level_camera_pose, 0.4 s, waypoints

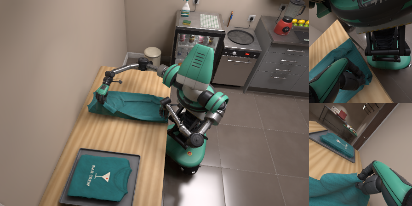R -333 1203 1046, -14 93 -34, -31 -36 -88, 0, tips 16 38 125, 22 52 126, 6 50 127, -13 47 122, -28 49 110. L 151 1285 986, -4 95 -32, -13 -33 -94, 0, tips 15 -40 125, 21 -54 127, 5 -53 125, -13 -48 122, -27 -49 109. Base. Camera 1364, 4 75 66, 100 -5 0
R417801511486593466469464412000t500500500i500500500m500500500r500500500l500500500 L538821497496595468487467406000t500500500i500500500m500500500r500500500l500500500 B500500500

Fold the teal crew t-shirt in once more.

R417800518486593466469463412000t504538480i496480490m498487493l500501500 L538821499496593463487463408000t505461479i498525488m500511494 B500500501
